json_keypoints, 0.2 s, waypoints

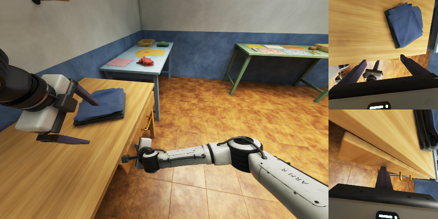R 480 154 711, 61 42 -67, 77 -14 62, 0. L 409 258 1002, 42 0 -91, 91 0 42, 128. Base. Head 0 42. Camera 153 -1 1286, 74 0 -67, 0 -100 0
{"right": {"points": [406.9, 103.2, 790.7, 472.7, 155.6, 704.5, 488.2, 152.9, 716.9]}, "left": {"points": [357.8, 257.7, 1110.3, 475.4, 258.3, 1032.7, 341.7, 258.1, 970.3]}, "base": [0.0, 0.0, 0.000], "head": [-0.002, 0.734]}

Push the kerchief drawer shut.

{"right": {"points": [408.2, 110.9, 791.6, 473.8, 165.0, 706.4, 489.2, 162.2, 718.8]}, "left": {"points": [358.0, 258.2, 1110.0, 475.6, 258.8, 1032.4, 341.9, 258.5, 970.1]}}
